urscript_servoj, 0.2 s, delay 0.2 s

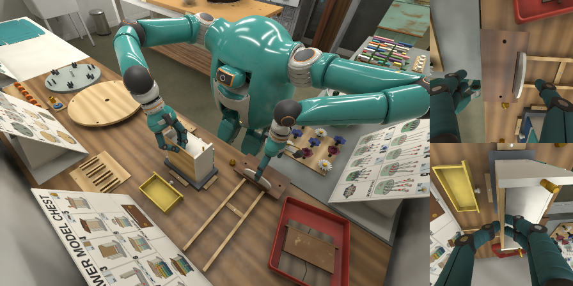R joints 107 36 -78 79 -66 72 61, 491 63 169, -8 37 -93, -100 -5 7, 1, tips 0 -9 145, 12 9 147, -12 9 146. L joints 83 100 -74 140 -85 75 61, 302 304 95, 0 0 -100, 100 2 0, 117, tips 0 68 146, 12 -67 147, -12 -67 147. Torso joints 467. Base. Camera 728 418 668, -50 -42 -76, -66 75 1
servoj([1.8694, 0.6336, -1.3615, 1.3793, -1.1581, 1.2569, 1.0641]) # right
rq_move(253) # right
set_thumb([0.000, -0.009, 0.145]) # right
set_index([0.012, 0.009, 0.147]) # right
set_middle([-0.012, 0.009, 0.146]) # right
servoj([1.4467, 1.7368, -1.2899, 2.4473, -1.4918, 1.3176, 1.0674]) # left
rq_move(18) # left
set_thumb([0.000, 0.068, 0.146]) # left
set_index([0.012, -0.067, 0.147]) # left
set_middle([-0.012, -0.067, 0.147]) # left
set_torso([0.467])
set_base([0.000, 0.000, 0.0000])

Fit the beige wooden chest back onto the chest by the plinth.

servoj([1.8689, 0.6330, -1.3635, 1.3810, -1.1599, 1.2564, 1.0664]) # right
rq_move(232) # right
set_thumb([0.000, -0.015, 0.146]) # right
set_index([0.012, 0.016, 0.147]) # right
set_middle([-0.012, 0.016, 0.147]) # right
servoj([1.4475, 1.7384, -1.2889, 2.4489, -1.4910, 1.3178, 1.0676]) # left
rq_move(16) # left
set_base([0.000, 0.000, 0.0001])
